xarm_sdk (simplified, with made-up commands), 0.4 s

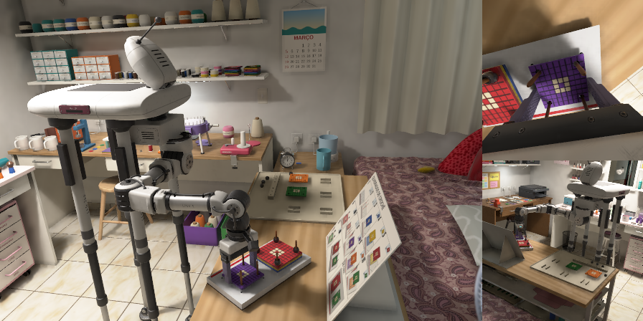R 621 -385 45, 0 -1 -100, -51 -86 0, 90. Base. Camera 923 -1232 723, -30 89 -34, 95 30 -5
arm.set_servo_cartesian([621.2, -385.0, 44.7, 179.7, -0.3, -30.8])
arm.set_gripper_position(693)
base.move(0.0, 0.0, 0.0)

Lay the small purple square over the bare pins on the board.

arm.set_servo_cartesian([621.2, -385.0, 36.7, 179.7, -0.4, -30.8])
arm.set_gripper_position(785)
base.move(0.0, -0.2, 0.0)
